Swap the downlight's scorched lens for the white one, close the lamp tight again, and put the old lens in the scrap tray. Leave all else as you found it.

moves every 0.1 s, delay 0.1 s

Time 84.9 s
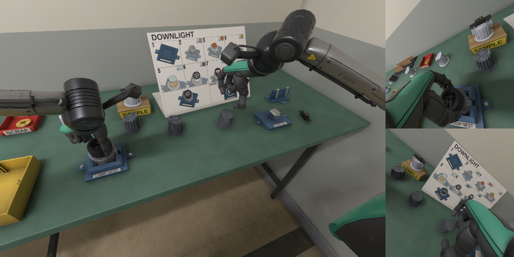C543 R528567350499600502463497593037t515511612i515582612m506544574r490540566l479539559e610546289 L442592327500600499567500426050t515487624i524423626m506421625r490458556l478458551e398515254

L498501500500559499500e473505463
L498501500501552499500e484501474
L498501500501543499500
L498501500500538499500
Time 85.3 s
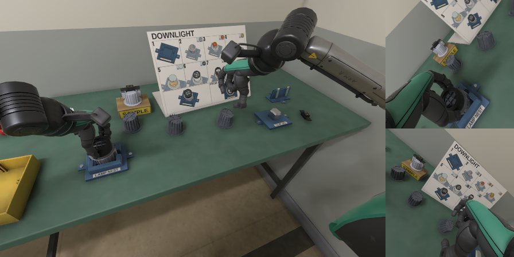C543 R528566350499600503463497593037t515511612i515582612m506544574r490540566l479539559e610546289 L442591326500600499493499400050t516487624i524423626m506421625r490458556l478458551e388515240

L498501501500537499500
L498500501500536499500e494525500
L498500501500536499500
L498501500500540499500
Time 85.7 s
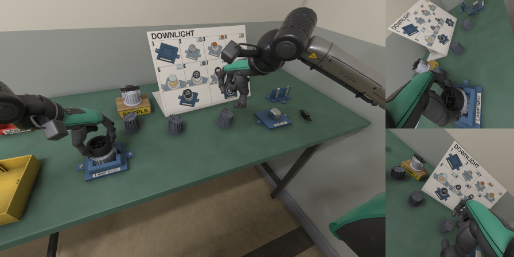C543 R528566350499600503463497593037t515511612i515582612m506544574r490540566l479539559e610546289 L442591326499600500444500417050t516487624i524423626m506421625r490458556l478458551e385520238

L498500500500546499500
L499500501500551499500e514522527
L498500501499555499500
L498500501499558500500
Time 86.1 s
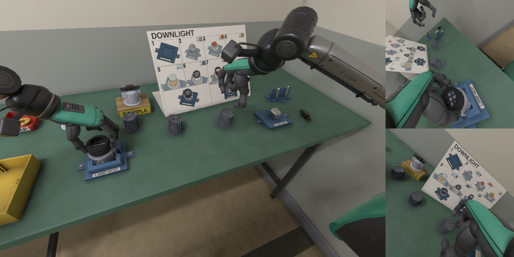C543 R528566350499600503463497593037t515511612i515582612m506544574r490540566l479539559e610546289 L441591326500600501406500465050t516487624i524423626m506421625r490458556l478458551e387530244

L499501501499560500500e541508547
L499501501500558500500
L499500501500553500500t500466492m500517496r500499500
L499500501499544501500t499477496i498512498m500511497
